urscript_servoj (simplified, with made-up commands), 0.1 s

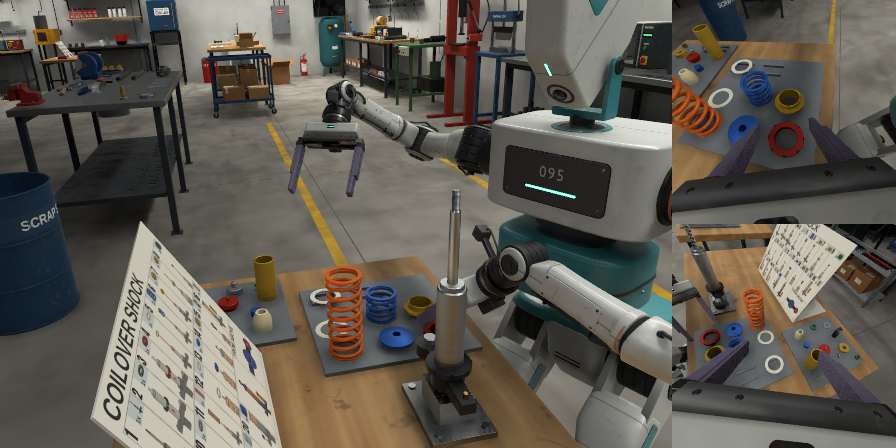R joints -64 63 96 115 -62 84 -32, 341 -449 985, 58 42 -70, 58 -81 0, 128. L joints 63 24 -85 125 -118 54 5, 275 -128 785, -4 -70 -71, -100 7 0, 91. Torso joints 237. Base. Camera 984 512 1357, -54 -76 -37, -81 59 -4
right: servoj([-1.1146, 1.0976, 1.6784, 2.0071, -1.0844, 1.4638, -0.5532])
right: rq_move(0)
left: servoj([1.0990, 0.4245, -1.4835, 2.1880, -2.0573, 0.9416, 0.0915])
left: rq_move(75)
set_torso([0.237])
set_base([0.000, 0.000, 0.0000])

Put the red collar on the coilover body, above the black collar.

left: servoj([1.0716, 0.4307, -1.5030, 2.1687, -2.0822, 0.9192, 0.0694])
set_base([0.000, 0.000, 0.0002])
